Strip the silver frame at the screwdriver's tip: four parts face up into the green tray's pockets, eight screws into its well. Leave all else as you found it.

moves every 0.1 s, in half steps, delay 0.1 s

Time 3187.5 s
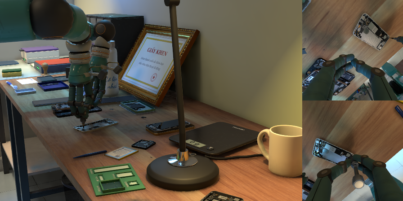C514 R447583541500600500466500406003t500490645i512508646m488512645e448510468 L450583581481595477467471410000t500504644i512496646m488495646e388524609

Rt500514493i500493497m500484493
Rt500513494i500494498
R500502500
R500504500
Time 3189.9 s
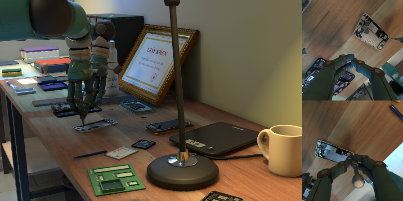C514 R447580541500600500447500415004t500490645i512509646m488512646e447508468 L450583581481595477467471410000t500504644i512496646m488495646e388524609

R496500499500602500500t500516492i500492496m500483492
R496500499500604500500t500518491i500490496m500481491e500494498
R498500498500604500500t500520490i500488495m500479490
R498498500500604500500t500520489
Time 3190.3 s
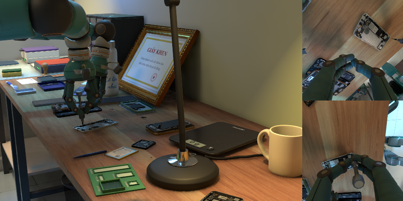C514 R447580541500600500406500465004t500490645i512509646m488512646e447508467 L450583581480595477467471410000t500504644i512496646m488495646e388524609

R496500501500604500500
R496500501500602500500e500496498
R496500501500602500500
R498500502500604500500e499490504
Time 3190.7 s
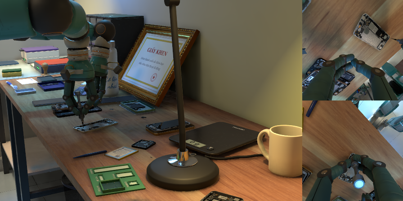C514 R446580541500600500408500539003t500490645i512508646m488512646e447508467 L450583581481595477467471410000t500504644i512496646m488495646e388524609

R498500502500604500500
R498498502500604500500
R498502502500604500500
R499500504500602498500e500498502
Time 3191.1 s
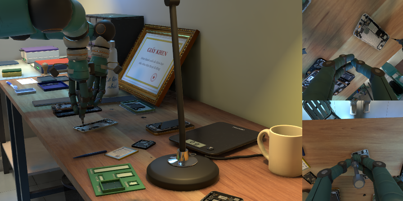C514 R446580541499600499470500595003t500490645i512508646m488512646e447507468 L450583581480595477467471410000t500504644i512496646m488495646e388524608

R501500504500596498500
R500498502500562500500
hold
Rt500517491i500490496m500481491
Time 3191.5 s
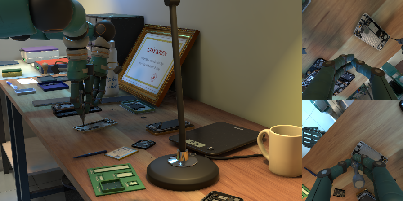C514 R446580542500600499525501597003t500490645i512508646m488512646e447507469 L450583581481595477467471410000t500504644i512496646m488495646e388524609

Rt500513494i500494497m500484493
R500500500502506500500
R500500502502542500500e500494498
R500500502500582500500
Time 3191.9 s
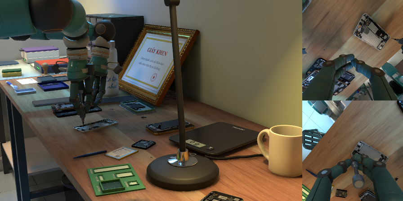C514 R446580542500600500527500596004t500490645i512509646m488512646e447507469 L450583581481595477467471410000t500504644i512496646m488495646e388524609

R501500504500602500500
R503500504500604500500t500516492i500492497m500483492e499492504
R504500501500604500500t500518491i500490496m500481491
R504498501500606500500t500520489i500488495m500479490
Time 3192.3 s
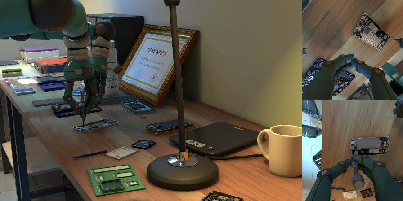C514 R446580542500600500586500551004t500490645i512509646m488512646e447505470 L450582581481595477467471410000t500504644i512496646m488495646e388524608

R502502500500606500500
R502500502500606500500e499490504
R504500499500606500500
R504498499500604500500
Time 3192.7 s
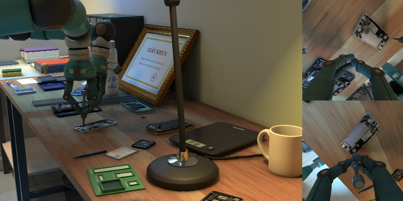C514 R447581542499600500599500485003t500490645i512508646m488512646e447505470 L450583581480595477467471410000t500504644i512496646m488495646e388524608

R504500497500604500500
R502500498500598498500
R500506498500564498500e500498500
R500510498500524500500
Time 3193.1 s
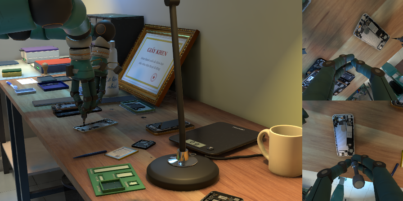C514 R447580542500600500562500421003t500490645i512508646m488512646e447504470 L450583581480595477467471410000t500504644i512496646m488495646e388524608

R500510500t500517491i500491496m500481491
R500510500t500513494i500494498m500484493
R500508500
R500506500
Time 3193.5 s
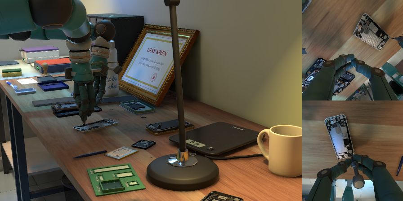C514 R447582542500600500553500415004t500490645i512509646m488512646e447505470 L450583581481595477467471410000t500504644i512496646m488495646e388524608

hold
R500504498
Rt500516492i500492496m500482492
Rt500518491i500490495m500481491
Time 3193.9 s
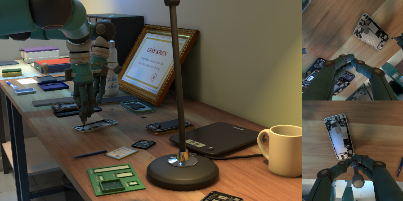C514 R447583542500600500553500415004t500490645i512509646m488512646e447505470 L450583581481595477467471410000t500504644i512496646m488495646e388524608

Rt500520490i500488495m500479490
R500504500
Ri500489495
hold
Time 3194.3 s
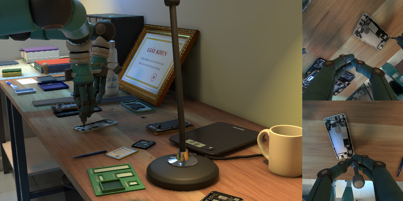C514 R447583542500600500553500415003t500490645i512508646m488512645e447505470 L450583581481595477467471410000t500504644i512496646m488495646e388524608

R500500498
R500496498
R500496500
Rt500514493i500493497m500483492
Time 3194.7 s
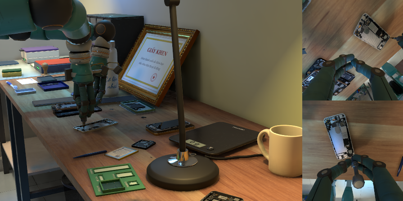C514 R447583542500600499553500415003t500490645i512508646m488512645e447505470 L450583581480595477467471410000t500504644i512496646m488495646e388524608

R500500500t500513494i500494498m500484493
R500502500
R500504500
R500504500
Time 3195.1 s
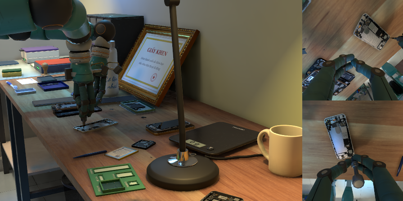C514 R447583542500600500553500415004t500489645i512509646m488512646e447505470 L450583581481595477467471410000t500504644i512496646m488495646e388524608

R500504500
hold
R500506498t500515493i500493497
Rt500517492i500491496m500482492
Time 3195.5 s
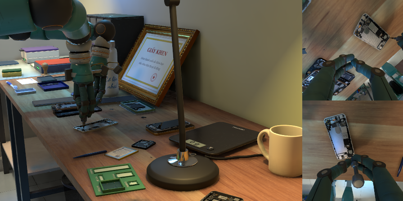C514 R447583542500600500553500415004t500489645i512509646m488512645e447505470 L450583581481595477467471410000t500504644i512496646m488495646e388524608

Rt500519490i500489495m500480491
R500504500t500520489i500488495m500479490
Ri500489495
hold
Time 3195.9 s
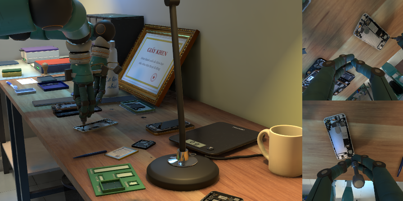C514 R447583542500600500553500415003t500490645i512508646m488512645e447505470 L450583581481595477467471410000t500504644i512496646m488495646e388524608

hold
R500500500
R500496500
R500494500t500519490m500480490
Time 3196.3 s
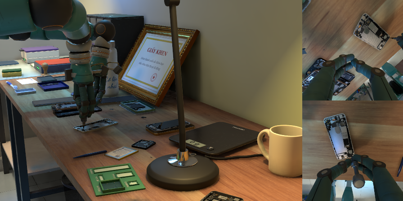C514 R447583542500600499553500415003t500490645i512508646m488512645e447505470 L450583581481595477467471410000t500504644i512496646m488495646e388524608

Rt500513494i500494498m500484493
R500500498
hold
R500504500
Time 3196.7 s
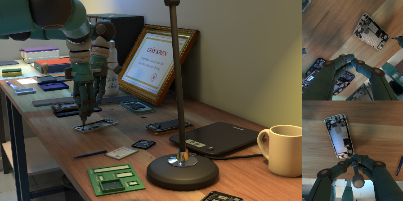C514 R447582542500600500553500415004t500490645i512509646m488512646e447505470 L450583581481595477467471410000t500504644i512496646m488495646e388524608

R500504502
R500504500
R500504500
hold
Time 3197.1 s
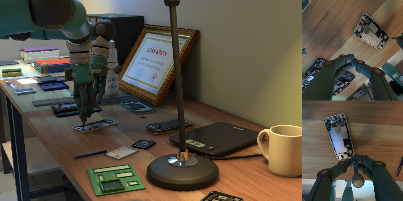C514 R447583542500600500553500415004t500490645i512509646m488512645e447505470 L450583581481595477467471410000t500504644i512496646m488495646e388524608

R500504500t500515492i500492496m500483492
Rt500517491i500490495m500481491
Rt500520490i500488495m500480491
Rt500520489m500480490
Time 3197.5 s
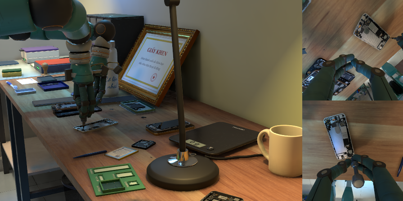C514 R447583542500600500553500415003t500490645i512508646m488512645e447505470 L450583581481595477467471410000t500504644i512496646m488495646e388524608

R500500500i500489495
R500494500t500519490m500480491
R500492500t500513494i500494498m500485494
hold
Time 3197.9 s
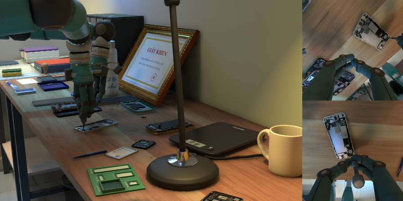C514 R447583542500600499553500415003t500490645i512508646m488512645e447505470 L450583581480595477467471410000t500504644i512496646m488495646e388524608

R500500500m500484493
R500502500
R500504500
R500504500
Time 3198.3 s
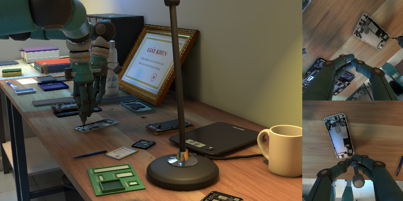C514 R447583542500600500553500415004t500489645i512509646m488512646e447505470 L450583581481595477467471410000t500504644i512496646m488495646e388524608

R500504500
R500504500
hold
hold
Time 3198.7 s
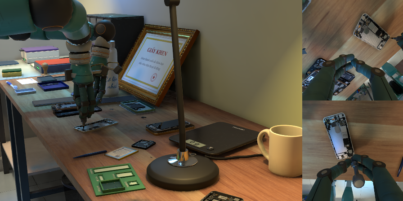C514 R447583542500600500553500415004t500489645i512509646m488512646e447506470 L450583581481595477467471410000t500504644i512496646m488495646e388524608

R500498500
R500494500
R500492500
hold
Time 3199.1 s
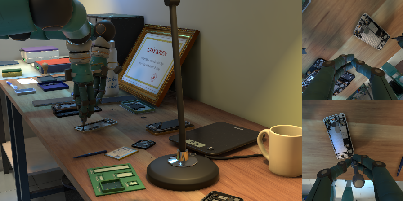C514 R447583542500600499553500415004t500489645i512509646m488512646e447505470 L450583581481595477467471410000t500504644i512496646m488495646e388524608

R502500500
R504500501
R502502500
R500502500e500496500
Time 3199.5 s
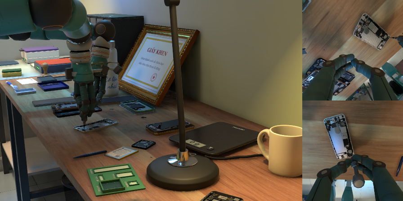C514 R448582542500600500553500415004t500489645i512509646m488512646e447505470 L450583581481595477467471410000t500504644i512496646m488495646e388524608

R500504500e500496500
R500504500e500498498
R500504500
hold
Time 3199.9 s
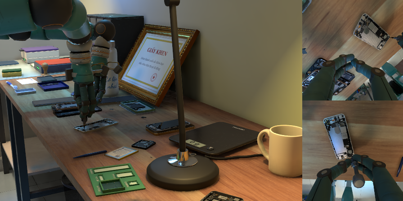C514 R448583542500600500553500415004t500489645i512509646m488512646e447505470 L450582581481595477467471410000t500504644i512496646m488495646e388524609

hold
R500504500t500516492i500491496m500483492
Rt500518491i500490495m500481491
Rt500520489i500488494m500480490
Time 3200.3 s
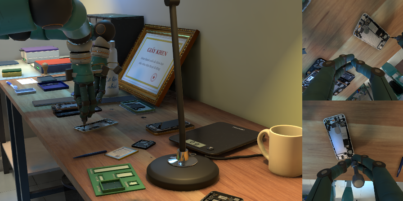C514 R448583542500600500553500415004t500490645i512508646m488512645e447505470 L450583581480595477467471410000t500504644i512496646m488495646e388524609

R500504498500496500500
R500504500500470500500
R498504502500442500500i500489495
R496504503500418500500
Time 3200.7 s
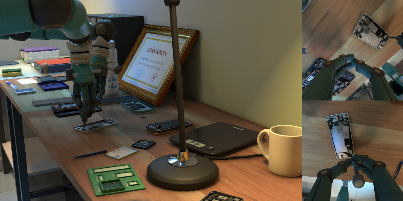C514 R448583542500600500570500428003t500490644i512508646m488512645e447505470 L450583581481595477467471410000t500504644i512496646m488495646e388524609

R496504501500404500500e500502502
R496504501500396500500
R496504501500396500500
R496504499498396500500e500504500
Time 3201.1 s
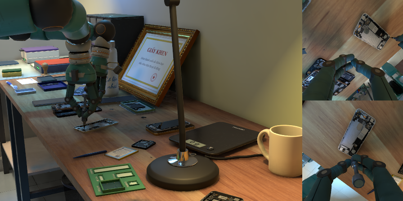C514 R447583542500600500600500493003t500490644i512508646m488512645e447506470 L450583581481595477467471410000t500504644i512496646m488495646e388524609

R496504499498396500500
R496504499500394500500
R496504499500402500500e500500500
R498504498500440500500
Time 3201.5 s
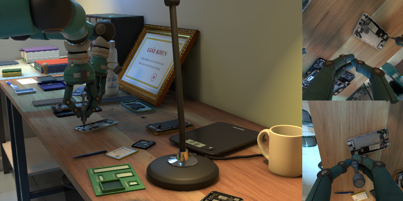C514 R446583542500600500578500562003t500490644i512508646m488512645e447506470 L450583581480595477467471410000t500504644i512496646m488495646e388524608

R500504498500478502500
hold
hold
R500504500500470500500
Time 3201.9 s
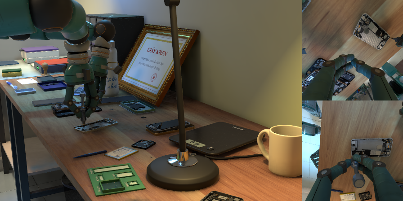C514 R446583542500600500571500570003t500490644i512508646m488512645e447506469 L450583581481595477467471410000t500504644i512496646m488495646e388524608

R498504498498438500500
R497504496498416500500
R499504496500404500500
R499504496500396500500e500500498
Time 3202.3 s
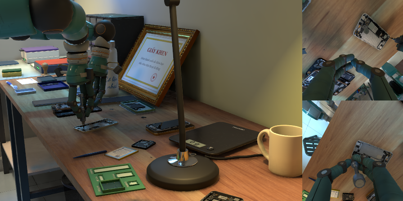C514 R446583542500600500532500595003t500490644i512508646m488512645e447507469 L450583581481595477467471410000t500504644i512496646m488495646e388524608

R499504496500396500500
R501504496500396500500
R503504495498396500500
R503504495498394500500e500498500
